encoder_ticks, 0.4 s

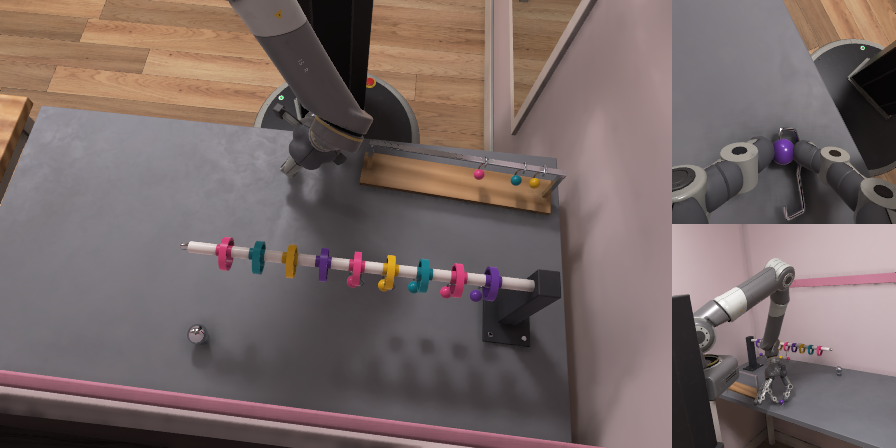R joints 43 60 34 117 131 -67 107, 391 -159 829, -38 -25 -89, -68 72 9, 14, tips 0 -20 176, 30 119 162, 0 17 178, -30 119 162. Torso joints 859. Base. Camera 957 -191 1784, -37 7 -92, 20 98 0
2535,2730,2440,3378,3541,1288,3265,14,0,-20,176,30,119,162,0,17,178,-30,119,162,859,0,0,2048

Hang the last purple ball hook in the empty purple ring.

2654,2643,2538,3404,3635,1310,3162,1,0,-9,172,30,105,171,0,2,172,-30,106,171,858,0,0,2048
